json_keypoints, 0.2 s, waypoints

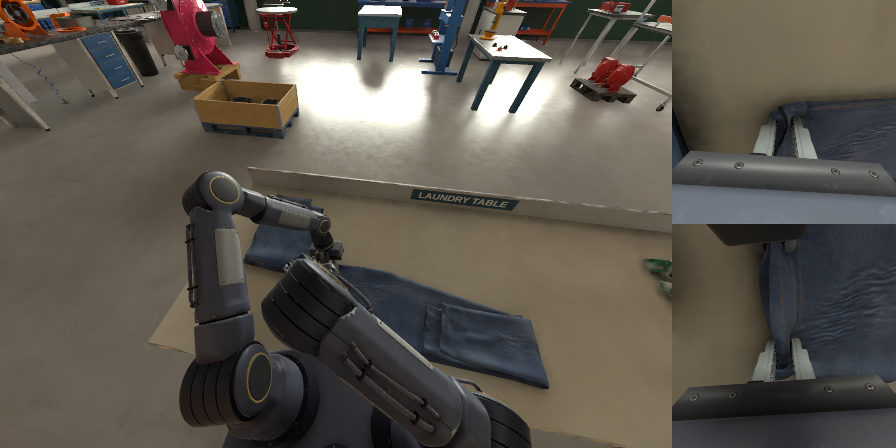R 352 114 838, 12 -26 -96, 0 -97 26, 18. L 467 114 837, -12 -25 -96, 0 -97 25, 18. Base. Head 11 49. Camera 48 18 1582, 65 13 -75, 20 -98 0
{"right": {"points": [337.6, 144.5, 952.7, 352.4, 132.1, 832.7, 352.6, 95.2, 842.6]}, "left": {"points": [482.2, 144.1, 952.6, 467.4, 95.5, 842.3, 467.5, 132.3, 832.6]}, "base": [0.0, 0.0, 0.000], "head": [0.200, 0.851]}

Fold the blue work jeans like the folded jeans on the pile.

{"right": {"points": [337.8, 150.3, 946.9, 352.3, 124.9, 829.5, 352.4, 95.6, 840.0]}, "left": {"points": [482.4, 150.0, 948.7, 467.3, 95.8, 841.6, 467.4, 125.1, 831.3]}, "base": [0.0, -0.1, 0.000]}
